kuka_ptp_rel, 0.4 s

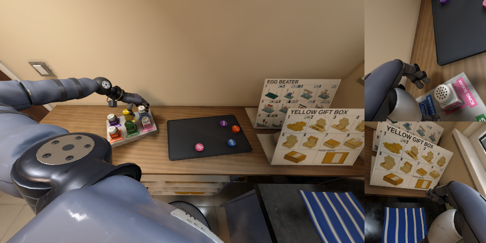R joints 58 105 -32 132 -86 73 -146, 378 -382 370, 0 0 -100, 100 0 0, 96, tips 15 -12 123, 21 106 124, 4 106 125, -13 107 122, -28 104 102. L joints 65 105 -88 106 118 -37 -47, 377 501 142, 0 1 -100, -87 49 1, 54, tips 15 -12 125, 24 -81 125, 6 -81 125, -10 -40 66, -21 -39 59. Torso joints 838. Base. Head 34 50. Camera 113 42 635, 53 35 -77, 55 -83 0

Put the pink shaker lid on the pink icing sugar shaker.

R: PTP_REL {A1 0.10, A2 0.23, A3 -0.18, A4 0.01, A5 0.13, A6 -0.20, A7 -0.14}
L: PTP_REL {A1 -9.28, A2 -3.08, A3 5.20, A4 14.95, A5 -42.92, A6 8.88, A7 54.70}
L: GRIP(54.0)
